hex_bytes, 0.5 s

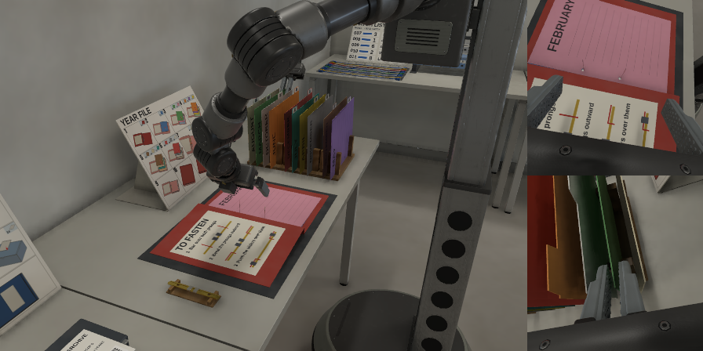R 86 483 1761, -23 74 -63, -92 5 39, 11. L -44 545 1068, 28 71 65, 92 0 -40, 110. Base. Camera 690, 0 43 90, 100 -1 0

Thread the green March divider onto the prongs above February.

97F7DF7837E884B7EAFF3800800800800800800000800800800
